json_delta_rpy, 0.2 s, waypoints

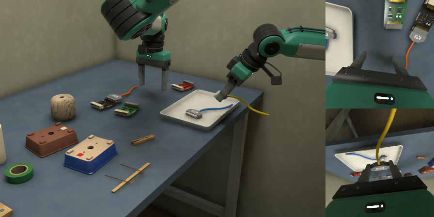R 311 275 97, 29 43 -85, -83 57 0, 54. L 488 480 65, -2 1 -100, 60 80 0, 80. Camera -671 555 493, 91 -9 -41, -9 -100 2

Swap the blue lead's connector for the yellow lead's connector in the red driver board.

{"right": {"position": {"x": -0.6, "y": -0.1, "z": 0.2}, "grip": 0.40}, "left": {"position": {"x": 42.8, "y": -43.9, "z": 0.1}, "rotation": {"roll": 2.5, "pitch": 3.2, "yaw": -3.9}}}
